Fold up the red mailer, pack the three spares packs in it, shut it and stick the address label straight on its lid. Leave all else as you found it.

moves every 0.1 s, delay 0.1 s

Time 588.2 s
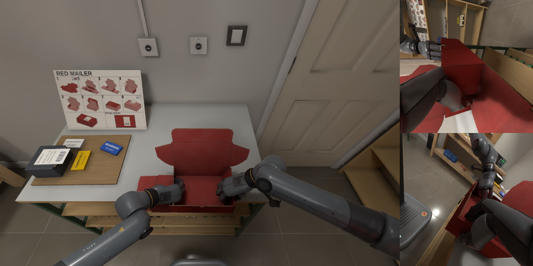C550 R531667305501600499400501500019t517530622i525565623m506566623r486567620e614593248 L477672320503569573400500504000t517463623i524449624m506449625r487450621e401606222 E500550

R500499501t501515496i500492498m500496499
R500499501t501515495i500491498m500496499r500499500
Rt501516495m500496499
R498499501500500504500t501516495i500492498r500499500 Lt504473487i499508496m500503498
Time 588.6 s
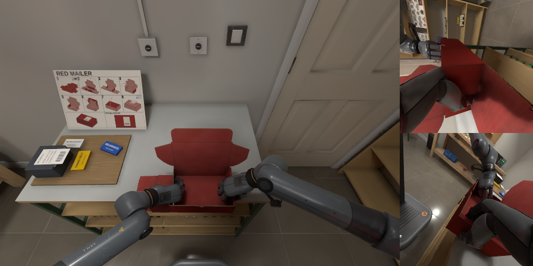C550 R532667305501600499400501500010t516535621i525560623m506562622r486566620e615593248 L477672320503569573400500504000t517463623i524449624m506449625r487450621e401606222 E500550

R499499501500500512500t502517495i500493498m500497500r500498500
R499499501500500518500t502518494i500492498m500497500
R499499501500500519500t502519493i500492498m500497500r500498500
R498499502500500515500t502520492i499491497m500497499r500498500e500501495
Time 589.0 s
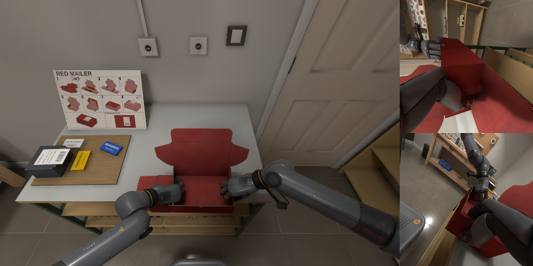C550 R532666305480598499402480501005t516537622i524557623m506559623r486564620e616592244 L476672320503569573400499505000t517463623i524449624m506449624r487451621e400606222 E500550

R496499502500500508500t502522491i499490496m500496498r500498500
R495499501500500499500t502523491i499489496m500495498r500498500
R494499501500499489500t503523490r500498500
R493499501500499484500t503524490r500498500
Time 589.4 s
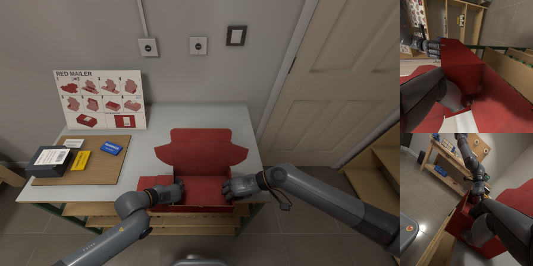C550 R532666305484599499401484500004t516537622i524557623m506558622r486561620e617591245 L476672320503568573400499505000t517463623i524449624m506449624r487451620e400606222 E500550

R493499501500500482500i499488495r500498500
R494499501500500486500i499489495r500498499
R496499502500500493500r500498499
Ri499490496
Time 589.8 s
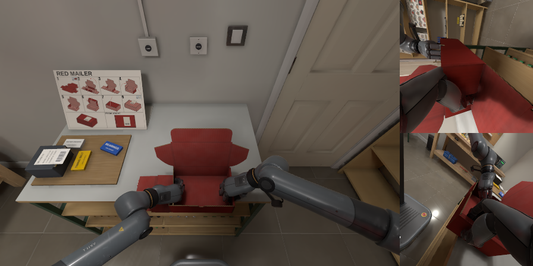C550 R532666305501600499400501500004t516536622i524556623m506557622r486559619e616591249 L477672320503569573400500505000t517462623i524449624m506449624r487451620e401606222 E500550

R497500501t503525489
hold
Rt502521491i500493497m500498499r500500501 L500505499t502486495i500504499m500501499r500502499
Rt502518493i500494498 L500502499t500499500i500500501m500501500r500501500
Rt502516494i500495498m500499499 L500499499t500501500i500499500m500499500r500499500
Rt501514495i500496499m500499500r500499500 L499497500t500501500i500498500m500498500r500498500
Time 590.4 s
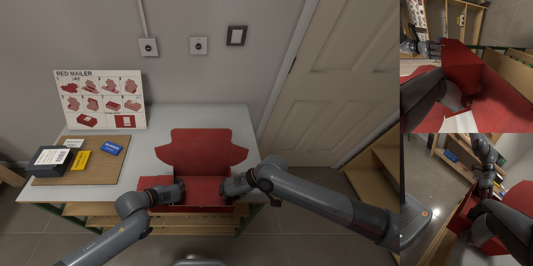C550 R532666305501600499400501500004t516537622i524557623m506558622r486559620e615591249 L477672319503569573400499505000t517465624i524448624m506449624r487451621e401606221 E500550

Rt501513496i500496499 L500483501t500501499i500497499m500497500r500497500
Ri500494499m500496500 L501462501t500501499i500497499m500496500r500496500
Rm500496499 L503454500499500499500t500504499i500495500m500494500r499494500e490491498
Rm500495499 L506460500496499497500t500505500i501493501m500492500r499492500
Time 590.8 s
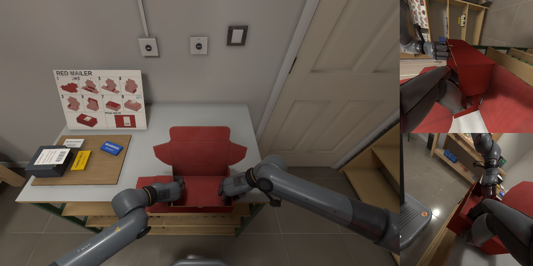C550 R531666305501600499400501500005t515537622i524558624m506558623r486559621e616591249 L477661320503568573400500505005t517466623i524445623m506445624r487447620e398603220 E500550

Ri500494498 L510473500491498494500r499491500
Ri500494498 L515486501488498492500t500500501i500496501
L518495501486497490500i500498500
Rm500496498 L519497501484497489500
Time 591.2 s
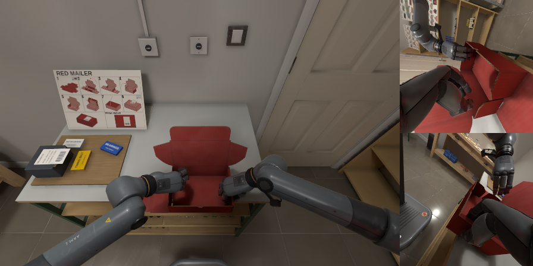C550 R531666305501600499400501500005t515536623i524557624m506558623r486559620e616591249 L482651319508577563400510501016t517470623i525438625m506438624r486437620e397603226 E500550

L519496500484497489500
L519496500484497490500
L518497500485497490500
L519496500485497489500
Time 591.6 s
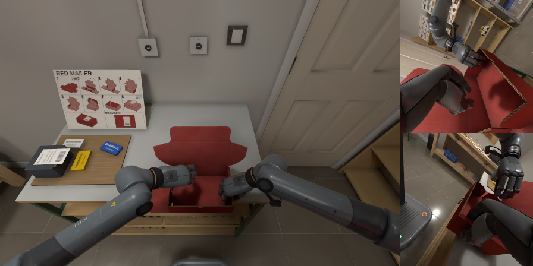C550 R531666305501600499400501500005t515536623i524557624m506558623r486559620e616591249 L491650319519588543403524492015t517469624i525437624m506438624r486437620e399605233 E500550

L519497500484497489500e510507512
L518497500484497489500
L519497501485497489500
L519498501485497490500
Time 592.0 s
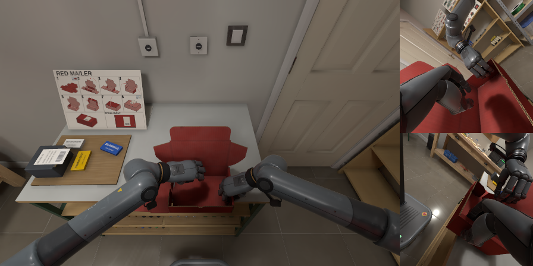C550 R531666305501600499400501500005t515536623i524557624m506558623r486559620e616591249 L500649318532592523409537480015t517469624i525437624m506438624r486437620e403608238 E500550

L526501503489499490500
L539508506497503489500
L548513509502505489500
L550514511503505489500
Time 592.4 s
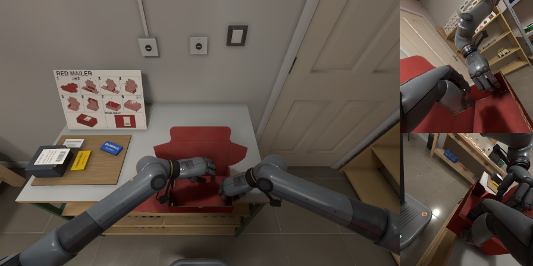C550 R531666305501600499400501500005t515536623i524557624m506558623r486559620e616591249 L514651320547588512416548476015t517469624i525437624m506438624r486437620e413613247 E500550

Rt502513496m500495498 L539513508503504491500
L518512503
L502512500
L498511499
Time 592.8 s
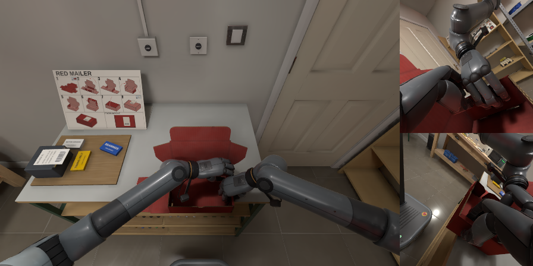C550 R531666305501600499400501500005t516536623i524557624m506557623r486559620e615591249 L527656322555582512420557482015t517469624i525437624m506438624r486437620e420615251 E500550

R499500499500501500500 L498512500
R500500499 L498516500m500502500
L498515500i500501500m500504500
R500500499 Lm500505500r500500501
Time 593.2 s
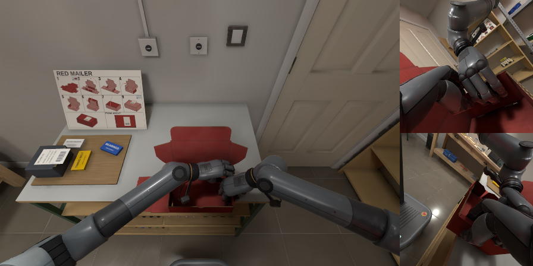C550 R532667306501600499400501501005t515536623i524557624m506557623r486558620e616591249 L528658323557581513421559482018t517469624i525435625m506433625r486437620e421615252 E500550

L498514500i500503500m500506500
Lm500507499r500501501
Li500504500m500508499
Li500505499m500509499
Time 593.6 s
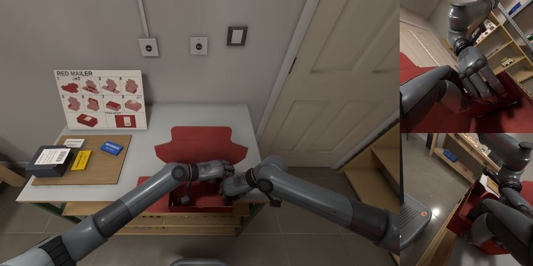C550 R532667306501600499400501501005t515536623i524557624m506557623r486558620e616591249 L528658323558581514421559483019t517469624i525435625m506433625r486436621e421615252 E500550

Lm500510498
L498516500
Rt504514496i500495499 L497518500i500505499m500510498
L496520500m500511498
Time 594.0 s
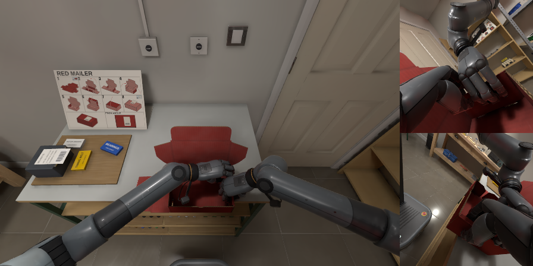C550 R532666306501600499400501501005t515536623i524557624m506557623r486558620e616591250 L528658323558580514421559483018t517469624i525436625m506434625r486437621e421615252 E500550

Lm500511497
Lm500512497
Li499506499m500513497
Li499506498m500514496
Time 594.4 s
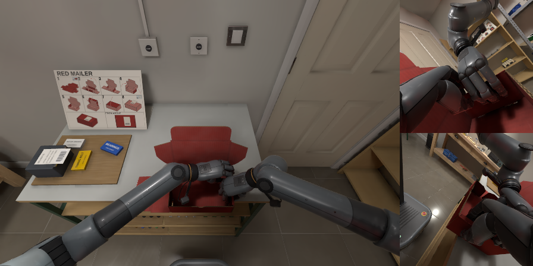C550 R532666306501600500400501501005t516536623i524557624m506558623r486559620e616591250 L528658323558580514422560483018t517469624i525436625m506434625r486437621e421615252 E500550

Li499507498
Lm500515496
L497516500m500515496
L497509500m500516495
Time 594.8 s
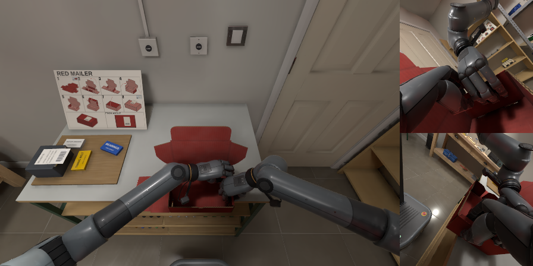C550 R532666306501600499400501501005t516536623i524557625m506558623r486559620e616591250 L528658323558580514422560483018t517469624i525436625m506434625r486438621e421615252 E500550

L497503500i499507498
R500500499500500500500 L497497500r500498500
L495494500
L495495500m500511495
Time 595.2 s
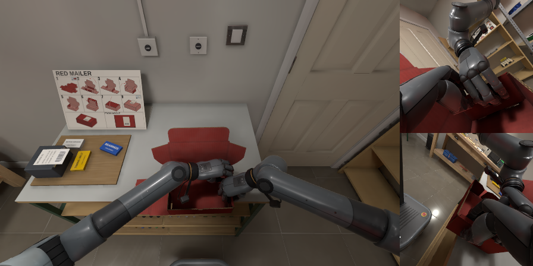C550 R531666305500600499400500501005t515536623i524557624m506559624r486561621e616591249 L527656322556582512420557482009t517469624i524443623m506444623r486437621e419615251 E500550

L496500500i500496501m500505497
L498507500i500495502m500501499r500501500
L500509500i500495502m500493503
L500510500m500490504
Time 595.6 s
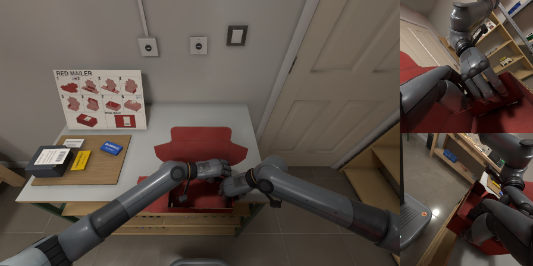C550 R532666305501600499400501501005t516536624i524557625m506558623r486558620e616591249 L526657322556582512420557482010t517469624i525438625m506446622r486437621e419614252 E500550

L499514500m500491503
L500517500
L500517501i500504499
Li499509498m500499500
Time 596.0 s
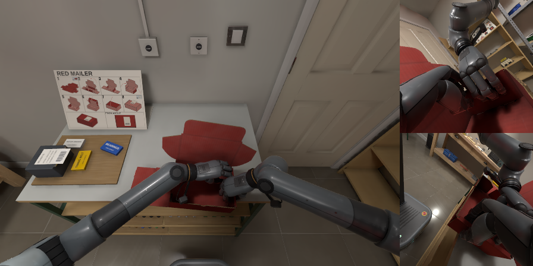C550 R532667305501600499400501501005t517535624i524557625m506557623r486558620e616591249 L526659322557581512421559482021t517469624i526426627m506438625r486437621e420615252 E500550

Li499514497
Li499516496
Li498518496
Li498520495
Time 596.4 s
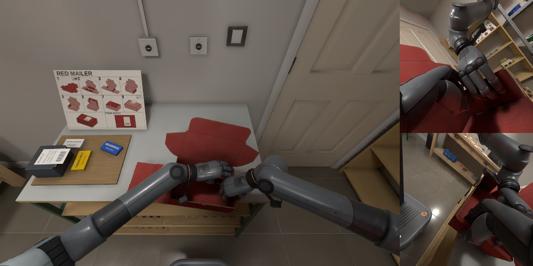C550 R532667305500600499400500501005t517535624i524557625m506557623r486558620e616591249 L527659322558581512421559482020t517469624i526427626m506437625r486437621e420615252 E500550

Li498521495
L498508501i498522494
Rt501515495m500497499 L498503501i498523493
L498498501t500502500i498520494m500498500r500498500
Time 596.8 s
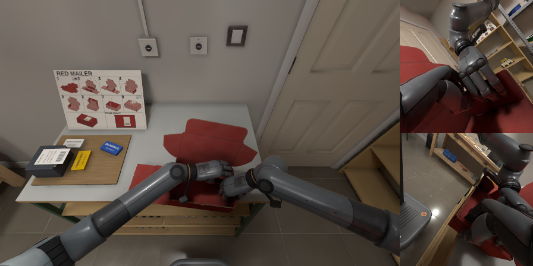C550 R531666305500600499400500501005t517537624i525558625m506558624r486558620e616591249 L527658322558581512421559482017t517469624i525435625m506437625r486437621e420615252 E500550

L499495500i499516494
Rt501512496i500493497m500494497 L500495500t500502500i499510496r500498500
Li500501500
Li501489504
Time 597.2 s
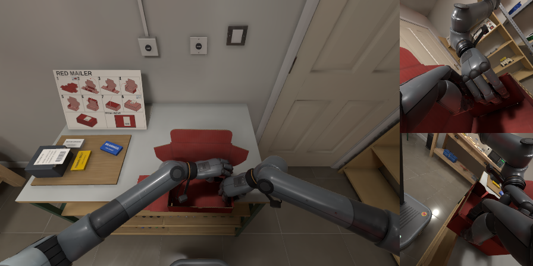C550 R531666305500600499400500501005t516537623i525558625m506558624r486559621e616591248 L526656322556582512420557481012t517471624i524449620m506435625r486435621e418614252 E500550

Li501487505
Li501490503
Rt503519492i499489496m500492496r500497499 L500493500t500502500i501493501m500498500r500498500
Rt504525488i499485494m500490495 L500482500
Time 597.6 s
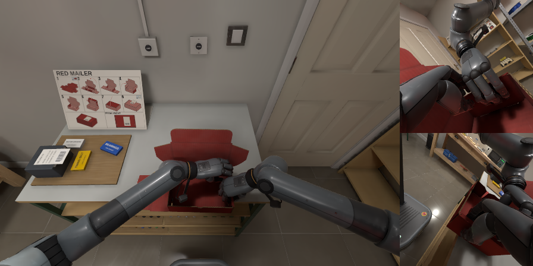C550 R531666305501600499400501501004t516537623i525558624m506558624r486559620e616591248 L526655322555582512420557482020t517472624i525435625m506435625r486434621e418614252 E500550

R499500500t504526488r500497499 L500480500t500502500m500498500
R497499500500501500500t504526488i499484494m500489495r500497499
R497499498500500500500 L499498498500499500500
R499500496500497500500 L499500495500495500500
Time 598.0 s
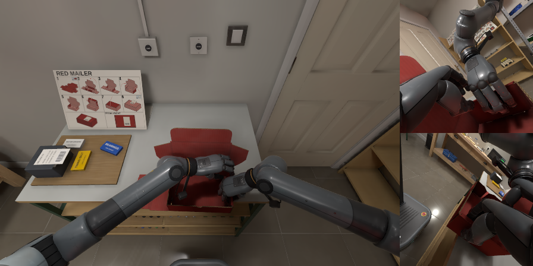C550 R531666305500600499400500501004t516538623i524558625m506558624r486558620e616591249 L526649322555582512420557481024t517473624i525433624m506433625r486433621e417614251 E500550

R501500496500495500500 L499500494500495500500
R501499497
L500500499500499500500
hold
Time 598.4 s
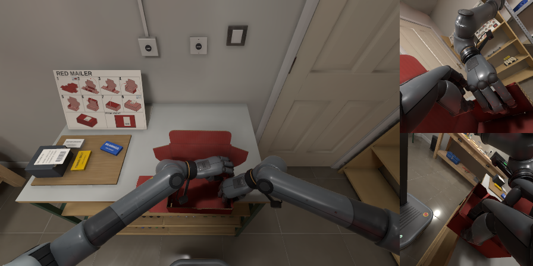C550 R531666304500600499400500497004t516538623i524558625m506557624r486557620e616591249 L526649321555582515421557477024t517473624i525433624m506433625r486433621e417615248 E500550

hold
hold
R500500500500501500500t501514495i500492497m500494497r500499500 L484499495500502500500
R499500500500502500500t500499500i500499500m500499500r500499500 L468499491500503500500t500502500i500498500m500498500r500498500
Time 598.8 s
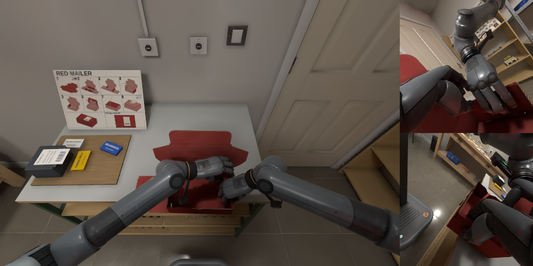C550 R531666303500600499400500497004t516538623i525558625m506558624r486557620e616591249 L523649320555583514421556478024t517473624i525433624m506433625r486433621e414614247 E500550

R498499500500502500500i500501500m500501500r500501500 L462499489500503500500e471486488
R497498499500502500500 L462498489500503499500e474486486
R498499499500502500500t500501500i500501500m500501500 L463498489500503499500e476486486
R499499500500502500500r500501500 L462499490500504500500t500502500i500498500m500498500r500498500e478486485
